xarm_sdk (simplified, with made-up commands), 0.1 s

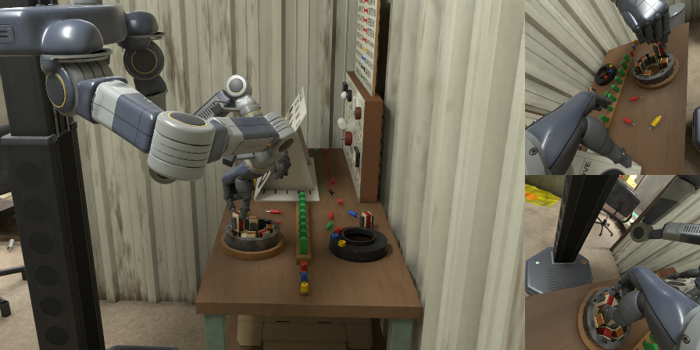R 355 -66 101, 0 0 -100, -71 70 0, 8, tips 15 30 124, 16 61 125, 7 45 62, -10 43 56, -22 41 51. L 398 185 121, 0 0 -100, -71 71 -1, 96, tips 15 12 123, 21 -106 124, 4 -106 125, -13 -107 122, -28 -104 102. Base. Camera 489 -1177 583, -6 94 -33, 100 6 -1
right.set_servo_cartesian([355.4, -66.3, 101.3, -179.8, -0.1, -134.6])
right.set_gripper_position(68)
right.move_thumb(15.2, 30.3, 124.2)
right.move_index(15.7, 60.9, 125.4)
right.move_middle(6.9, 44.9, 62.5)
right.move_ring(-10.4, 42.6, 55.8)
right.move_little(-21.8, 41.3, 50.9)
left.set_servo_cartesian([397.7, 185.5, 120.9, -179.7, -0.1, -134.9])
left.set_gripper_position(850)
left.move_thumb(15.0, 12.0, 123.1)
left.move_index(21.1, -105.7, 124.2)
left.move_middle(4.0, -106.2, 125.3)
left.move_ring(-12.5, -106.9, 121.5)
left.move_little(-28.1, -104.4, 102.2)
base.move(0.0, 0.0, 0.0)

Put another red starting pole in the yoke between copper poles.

right.set_servo_cartesian([355.3, -66.4, 98.9, -179.8, -0.1, -134.6])
right.set_gripper_position(0)
right.move_thumb(16.9, 44.9, 120.1)
right.move_index(17.6, 47.8, 121.3)
right.move_middle(6.8, 44.5, 62.7)
right.move_ring(-10.6, 42.9, 55.6)
right.move_little(-21.4, 41.1, 51.4)
left.set_servo_cartesian([397.6, 185.4, 120.7, -179.7, 0.0, -134.9])
base.move(0.0, -0.1, 0.0)
